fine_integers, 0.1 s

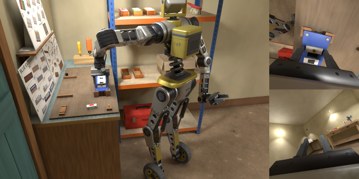R -292 -202 781, -84 22 49, 12 97 -22, 40. L 255 416 904, -1 0 -100, 58 82 0, 65. Base. Camera -746 1095 1504, 63 -62 -47, -70 -72 -1
-29212,-20169,78063,-2680,-10224,57,4015,25510,41631,90402,-9502,-29879,-35,6517,0,0,0

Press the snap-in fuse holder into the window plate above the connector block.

-29204,-20162,78048,-2677,-10226,56,4015,25481,41623,90376,-9499,-29867,23,6517,3,-1,1
